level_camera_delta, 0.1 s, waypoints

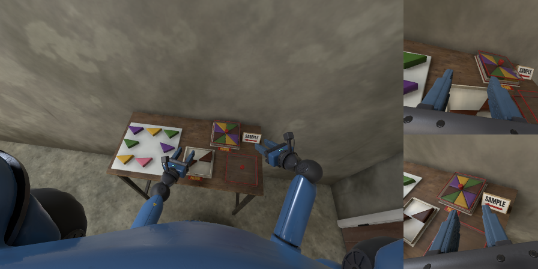R 257 661 362, -35 58 74, 91 0 42, 38. L -72 747 370, 39 25 89, 92 -17 -36, 56. Base. Camera 855, 0 85 53, 100 0 0

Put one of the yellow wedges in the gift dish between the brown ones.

R500500501 L482496500501488495500 B500500500
